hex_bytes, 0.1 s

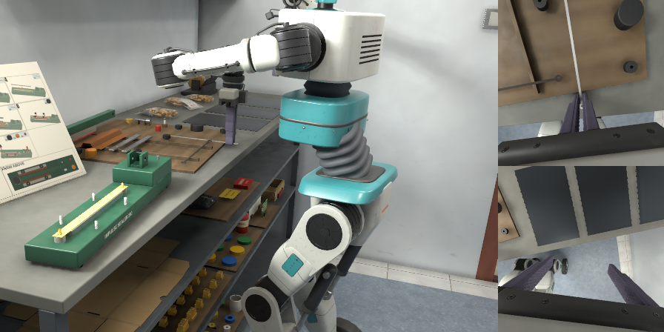R 151 230 1901, 0 100 0, 61 0 80, 128. L -37 408 1548, 0 100 0, 25 0 97, 8. Base. Camera 428, 2 30 95, 100 -5 0

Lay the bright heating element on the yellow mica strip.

800800800800800800000800800800800800800EE5800800800
